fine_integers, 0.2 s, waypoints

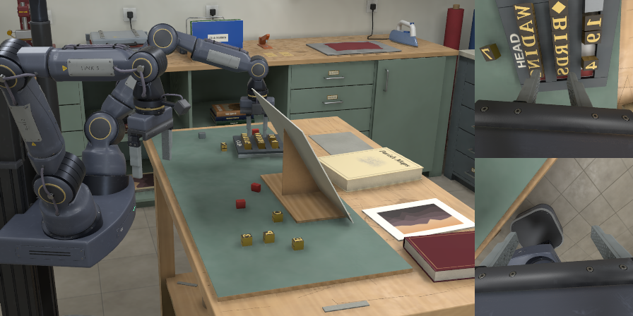R 341 -350 1094, -1 0 -100, -35 -94 0, 110. L 537 335 941, 0 0 -100, 100 1 0, 40. Base. Camera 636 -1589 1587, -8 93 -36, 100 9 0
34096,-34976,109364,-30892,5558,99,11000,53733,33486,94121,22099,22298,1,4015,0,0,0

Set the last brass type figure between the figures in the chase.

34095,-34981,109364,-30888,5557,96,11000,50131,33900,94355,26181,17333,-18,4015,-1,2,2
